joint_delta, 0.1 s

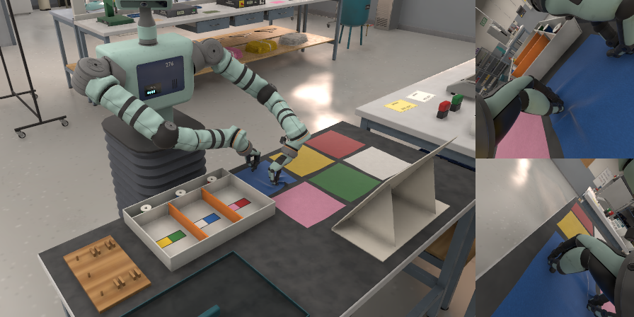R joints 65 -10 -88 62 72 -43 11, 286 258 12, 0 0 -100, 1 100 0, 0, tips 15 45 101, 18 52 105, 5 35 102. L joints 26 49 -34 83 114 -82 -53, 419 256 13, 0 0 -100, 1 100 0, 0, tips 14 -37 105, 18 -45 106, 4 -38 105. Torso joints 316. Base. Camera 1306 -686 856, -66 56 -50, 65 76 0

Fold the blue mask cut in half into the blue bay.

R504502503505501495505519t498476503i500509500m499524503 L501502500500503498501517t499515499i500487499m500482500
